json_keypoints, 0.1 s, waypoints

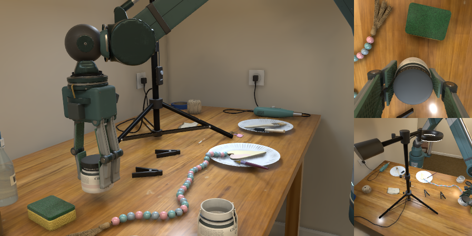R 699 681 72, 0 0 -100, 100 0 0, 72. Camera 168 1242 376, 46 -86 -23, -88 -47 -2
{"arm": {"points": [699.2, 680.8, 192.1, 653.0, 680.9, 72.1, 745.3, 680.5, 72.0]}}

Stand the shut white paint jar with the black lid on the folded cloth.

{"arm": {"points": [671.6, 642.5, 231.8, 631.9, 642.9, 111.7, 711.7, 642.5, 111.8]}}
